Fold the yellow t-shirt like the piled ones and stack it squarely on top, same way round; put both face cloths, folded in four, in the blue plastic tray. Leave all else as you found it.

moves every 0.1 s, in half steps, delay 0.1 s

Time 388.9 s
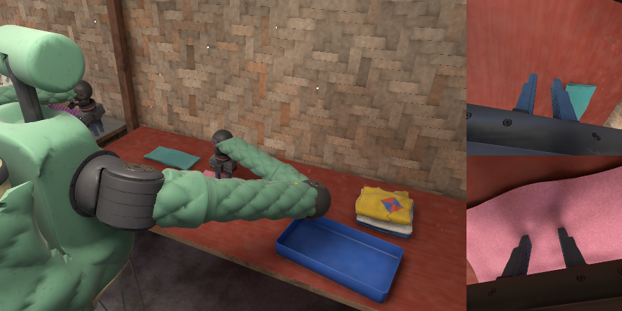C530 R490716566500600500587500450035e558658459 L350673607511598518548479585022e230614542

R501502497500500500494
hold
R499504496500500500493
hold
R501504497500500500494
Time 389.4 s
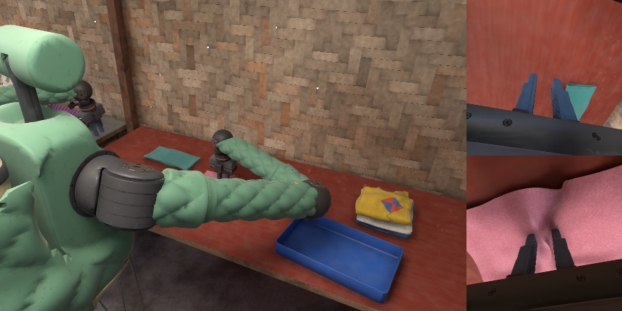C530 R490716566500600500587500450023e558658459 L350673607511598518548479585022e230614542

hold
R501504497500500500493
hold
R501504496500500500493
hold
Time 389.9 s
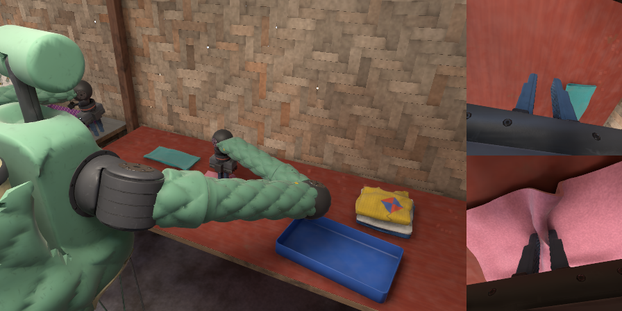C530 R490716566500600500587500450011e558658459 L350673607511598518548479585022e230614542

R501506496500500500495
R501506496500498500495
R501504497500498500495
hold
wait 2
R499490498
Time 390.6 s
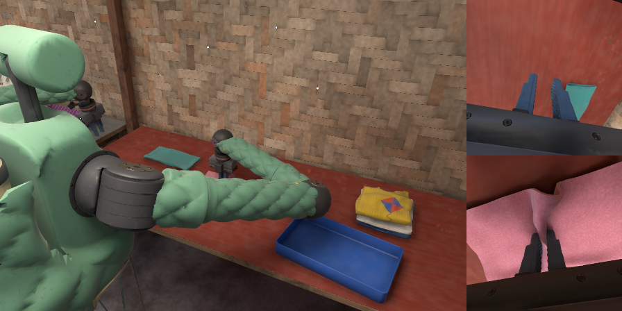C530 R490715566500600500587500451010e558657459 L350673607511598518548479585022e230614542

R497480497
R497468497
R499456496
R499448498
R499448498
